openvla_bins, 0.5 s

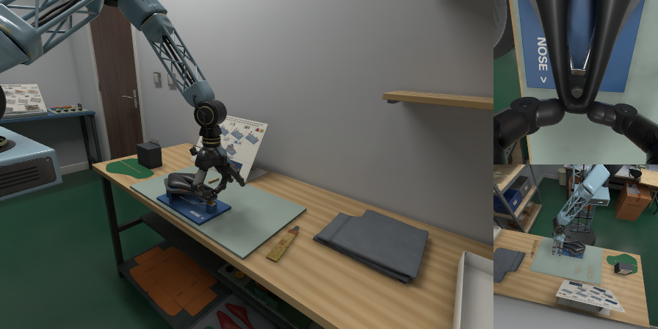R -118 103 881, -2 94 33, 65 -24 72, 21, tips 0 -24 158, 30 121 161, 0 21 161, -30 122 159. Base. Camera 514, 4 -93 -36

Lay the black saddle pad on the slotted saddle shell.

128 129 129 130 129 131 10 128 128 128 128 129 127 128 128 128 128 128 128 128 128 128
